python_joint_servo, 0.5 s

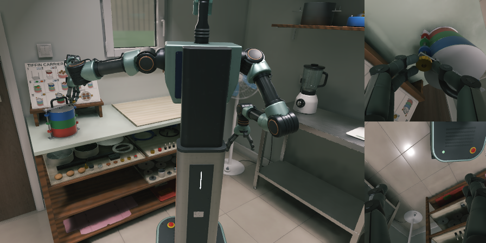R joints -50 17 139 11 -87 -77, 161 -267 794, 0 0 -100, 0 100 0, 126, tips 0 -75 146, 12 74 147, -12 74 147. L joints 8 76 71 66 -88 -28, 406 716 996, 3 16 -99, -99 16 0, 22, tips 0 20 145, 12 -19 146, -12 -19 146. Torso joints 742. Base. Camera -1075 155 1465, 92 -7 -38, -6 -100 3
right.servo_j([-0.875, 0.298, 2.422, 0.190, -1.527, -1.348])
right.gripper.move(0.126)
right.move_thumb(0.000, -0.075, 0.146)
right.move_index(0.012, 0.074, 0.147)
right.move_middle(-0.012, 0.074, 0.147)
left.servo_j([0.132, 1.335, 1.238, 1.160, -1.542, -0.482])
left.gripper.move(0.022)
left.move_thumb(0.000, 0.020, 0.145)
left.move_index(0.012, -0.019, 0.146)
left.move_middle(-0.012, -0.019, 0.146)
torso.move(0.742)
base.move(0.000, 0.000, 0.000)

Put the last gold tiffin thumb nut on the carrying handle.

right.servo_j([-0.876, 0.300, 2.422, 0.191, -1.526, -1.347])
left.servo_j([0.139, 1.360, 1.246, 1.181, -1.561, -0.475])
left.gripper.move(0.029)
left.move_thumb(0.000, 0.023, 0.145)
left.move_index(0.012, -0.023, 0.146)
left.move_middle(-0.012, -0.023, 0.146)
